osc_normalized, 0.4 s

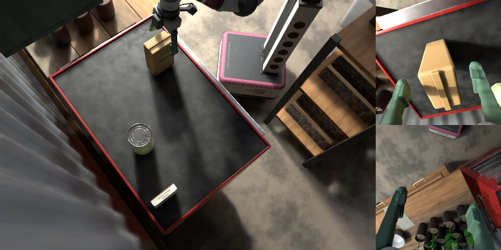R 541 29 272, 0 0 -100, 0 100 0, 100. L 483 521 146, 11 11 -99, -70 71 0, 100. Camera 372 1112 1030, 0 -33 -95, -99 -11 4

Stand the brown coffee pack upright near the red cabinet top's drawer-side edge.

[0.000, 0.000, 0.000, 0.000, 0.000, 0.000, -1.00, 0.000, -0.001, -0.004, -0.004, 0.003, -0.002, -0.20]
